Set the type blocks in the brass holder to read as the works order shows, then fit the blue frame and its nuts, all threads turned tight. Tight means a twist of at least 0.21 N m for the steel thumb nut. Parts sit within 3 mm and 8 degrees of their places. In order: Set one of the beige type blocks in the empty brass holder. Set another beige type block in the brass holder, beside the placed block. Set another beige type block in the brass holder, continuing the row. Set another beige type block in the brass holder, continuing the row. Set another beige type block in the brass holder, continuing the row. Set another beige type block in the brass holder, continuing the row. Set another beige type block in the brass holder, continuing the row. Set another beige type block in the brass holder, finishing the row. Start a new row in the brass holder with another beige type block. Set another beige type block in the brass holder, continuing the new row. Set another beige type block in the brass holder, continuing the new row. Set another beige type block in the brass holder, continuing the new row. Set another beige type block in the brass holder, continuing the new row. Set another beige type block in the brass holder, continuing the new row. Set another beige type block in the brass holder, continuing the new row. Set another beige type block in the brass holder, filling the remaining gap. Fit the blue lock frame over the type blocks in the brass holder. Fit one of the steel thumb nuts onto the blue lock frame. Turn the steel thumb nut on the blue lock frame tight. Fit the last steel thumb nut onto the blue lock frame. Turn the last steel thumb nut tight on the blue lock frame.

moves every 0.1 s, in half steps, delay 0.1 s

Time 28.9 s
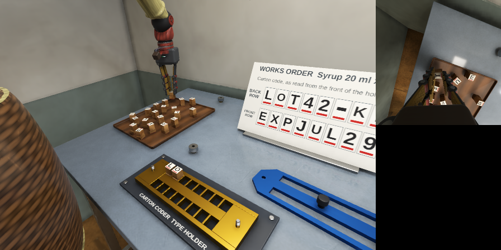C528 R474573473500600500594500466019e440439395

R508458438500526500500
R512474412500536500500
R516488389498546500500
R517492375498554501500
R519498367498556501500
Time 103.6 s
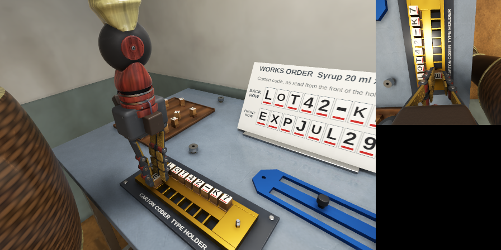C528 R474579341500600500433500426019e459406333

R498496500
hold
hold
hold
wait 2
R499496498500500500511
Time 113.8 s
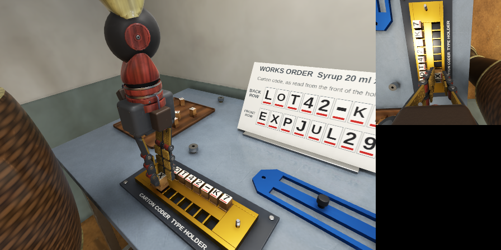C528 R479575337500600500433500426019e459403328

R496508499
R497508497
R499508498
R498506500
R498506500
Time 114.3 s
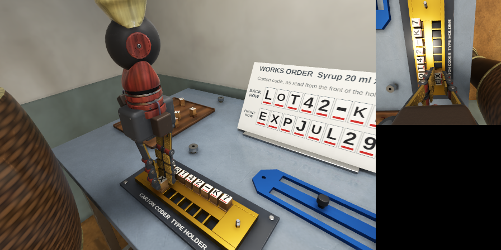C528 R479578337500600500433500426019e460406329

R498506500
R498504500
hold
hold
R498500500500500500511
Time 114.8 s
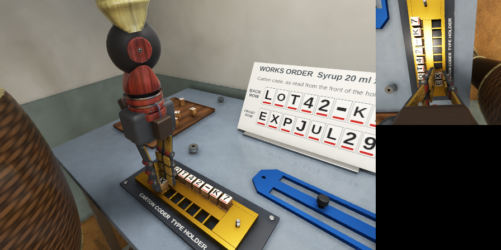C528 R478579337500600500433500426019e461407329

R499498498
hold
hold
R496496499
R496494499
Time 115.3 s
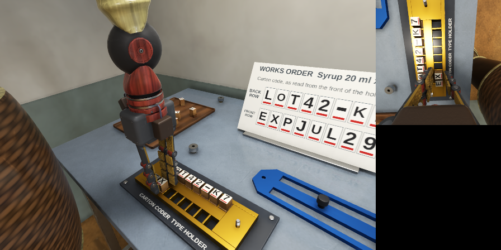C528 R479579337500600500433500426030e461407329

R498486500
R498474501
R493460513500498500500
R483452527500496500500
R474456551500494500500
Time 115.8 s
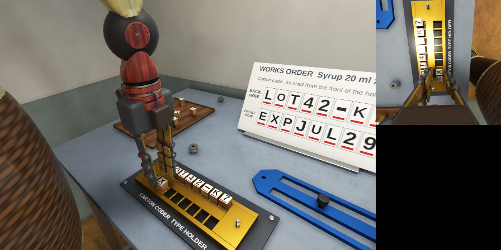C528 R478573339500600500434500425030e458403329

R464468576500490500500
R454484600500488500500
R447494613501486502500
R446498619501484502500
R444498618501484502500
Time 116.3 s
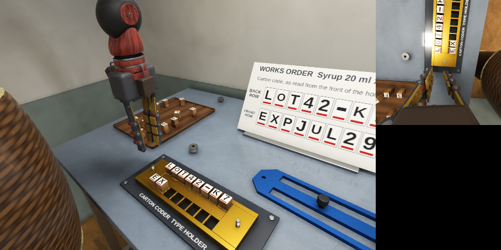C528 R467567364500600499442500419030e446398342

R444498618502486500500
R445498613502486500500
R454498600504488501500
R463502580503490503500
R476510550
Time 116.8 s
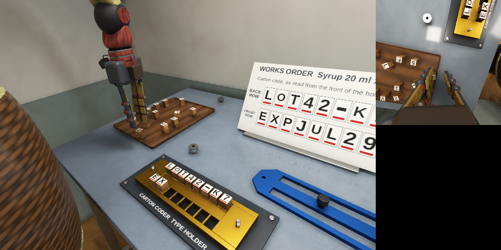C528 R454567394501600499453500412030e434401359

R487516528501496502500
R496520509
R500516502
R500510498
R500502498
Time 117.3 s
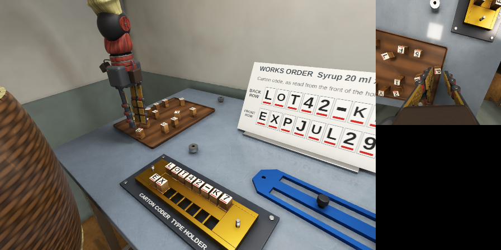C528 R451572400500600499455499411030e433405365

hold
hold
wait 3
R502498499
hold
hold
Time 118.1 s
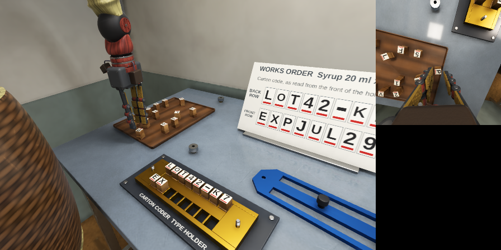C528 R451573400500600500455500411030e433406365

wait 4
R500500498
R500504498
R500514498502502500500
R500522498
R501522496
R500518498500500498486
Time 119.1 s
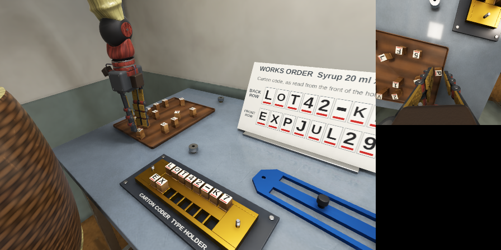C528 R452575400500600500454500411030e434409367

R500512498
R499506498500500500481
hold
hold
hold
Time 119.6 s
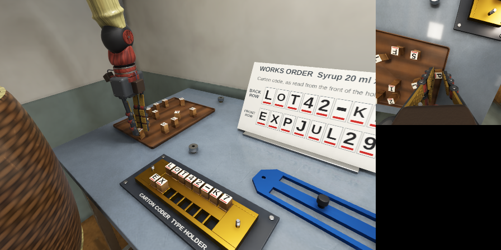C528 R452580400500600500454500411024e435411369

hold
hold
hold
R500492498
R500482498
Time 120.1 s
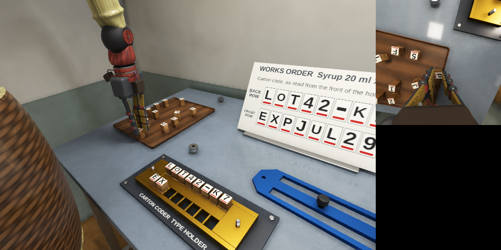C528 R452579400500600500454500411019e435411368

R501464496
R501450494500496500500
R503442488500486500500
R507444477500476500500
R517460461500456500500
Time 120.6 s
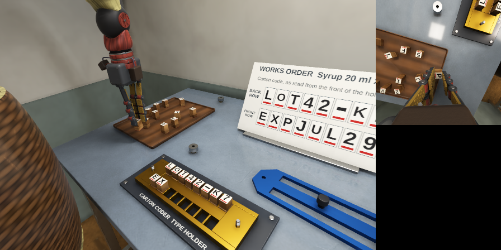C528 R452568398500600501461501408019e433403363

R524476448498436501500
R531490435498422501500
R535494428500412500500
R534498424500408498500
R534498426500408498500
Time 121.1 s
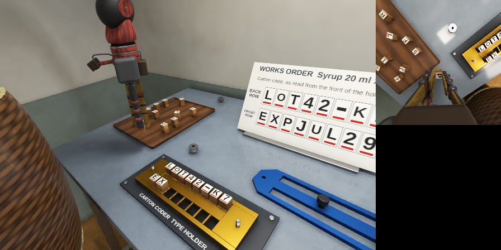C528 R460564382499600501527501404019e437397353

R532498425498406500500
R534498426499406498500
R534498426499406498500
R534498426499406498500
R534496426498408500500
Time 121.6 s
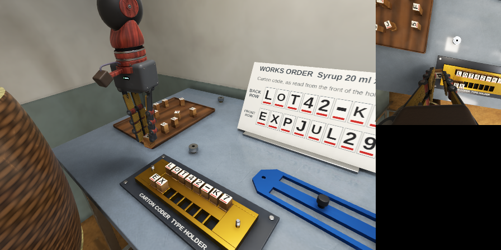C528 R469564362500600501591501459019e444396341

R534498426500408500500
R534498426500406498500
R534498426499408498500
R530500431499414498500
R526504440499424498500
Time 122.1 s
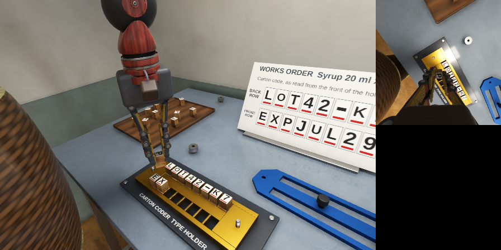C528 R479564342500600501591500542019e451395329

R519514455499442498500
R511522470498460500500
R506528485498478500500
R501530494
R499524498
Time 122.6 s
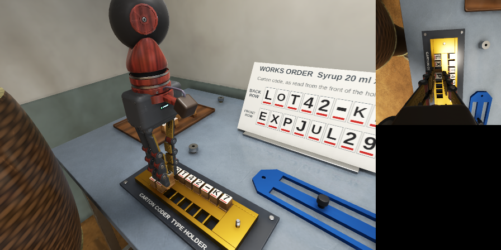C528 R483570333499600500567500574019e458399323

R496516499
R496506499
hold
R499496498
hold
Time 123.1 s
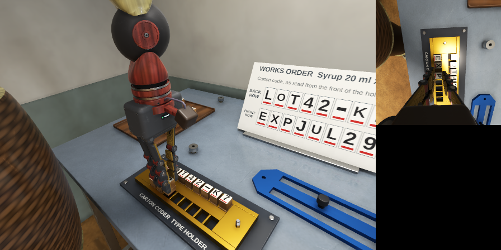C528 R483574333500600500567500574019e460403324

hold
hold
hold
hold
R496496499
hold
R496498499
R496498499
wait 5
R496498499
R496502499500498500500
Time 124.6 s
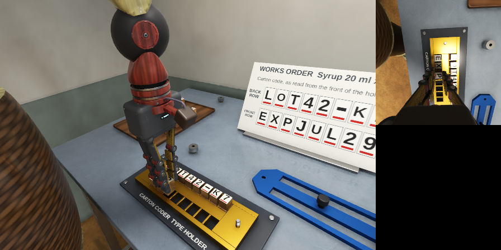C528 R483574333500600500567500574019e460403324

R496506499
R499508498
R499508498
R498506500
R496506499
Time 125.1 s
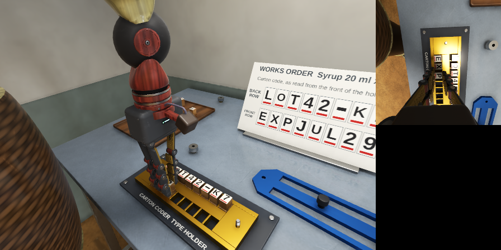C528 R483576333500600500567500574019e462405325

R496508499
R499508498
R499508498
hold
R496502499
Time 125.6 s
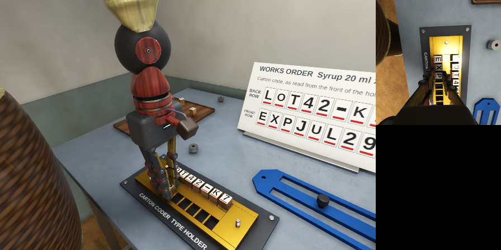C528 R483579333500600500567500574019e463407326

Re497506497
hold
hold
R496500499500500500511
hold
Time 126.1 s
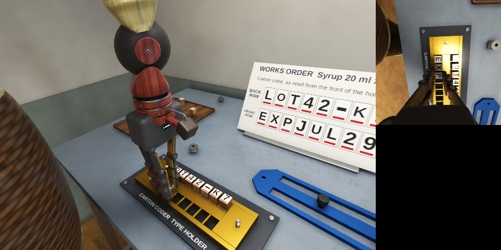C528 R483579333500600500567500574019e463407325

hold
R498498500
hold
R499494498
R496486499
